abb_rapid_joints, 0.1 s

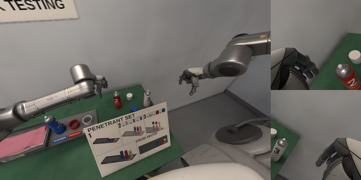R joints 34 132 -48 133 -95 30 -134, 394 -431 321, 0 0 -100, 99 -12 0, 48, tips 11 7 134, 16 95 136, 7 47 80, -11 43 71. L joints 65 36 -65 114 43 -78 63, 632 -9 230, -1 0 -100, -90 43 1, 72, tips 11 -7 134, 25 -95 135, 7 -95 136, -11 -96 131. Torso joints 832. Base. Head -22 44. Camera 131 -33 684, 67 -27 -70, -37 -93 0
T_ROB_R: MoveAbsJ [33.9,132.4,-48.5,133.4,-94.6,29.9,-133.8], vmax, fine, tool0;
T_ROB_R: g_MoveTo 48.0;
T_ROB_R: Set_thumb [11.4,6.8,134.2];
T_ROB_R: Set_index [16.2,94.6,135.5];
T_ROB_R: Set_middle [7.0,47.3,80.0];
T_ROB_R: Set_ring [-10.5,43.0,71.0];
T_ROB_L: MoveAbsJ [65.4,36.4,-65.1,113.8,42.6,-78.4,62.7], vmax, fine, tool0;
T_ROB_L: g_MoveTo 72.2;
T_ROB_L: Set_thumb [11.4,-6.8,134.0];
T_ROB_L: Set_index [24.7,-95.3,135.4];
T_ROB_L: Set_middle [6.7,-95.2,135.7];
T_ROB_L: Set_ring [-11.1,-95.9,131.5];
Set_torso [831.6];
Set_base [0.0,0.0,0.0];
Set_head [-21.9,44.0];

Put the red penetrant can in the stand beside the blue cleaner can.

T_ROB_R: MoveAbsJ [33.9,132.4,-48.4,133.4,-94.6,29.9,-133.7], vmax, fine, tool0;
T_ROB_R: g_MoveTo 47.6;
T_ROB_R: Set_thumb [11.5,7.3,134.1];
T_ROB_R: Set_ring [-10.5,43.0,71.1];
T_ROB_L: MoveAbsJ [68.1,30.5,-66.3,108.5,42.7,-77.0,60.8], vmax, fine, tool0;
T_ROB_L: Set_thumb [11.3,-7.1,134.0];
T_ROB_L: Set_index [25.2,-95.5,135.9];
T_ROB_L: Set_middle [6.7,-95.3,135.7];
T_ROB_L: Set_ring [-11.0,-95.3,131.5];
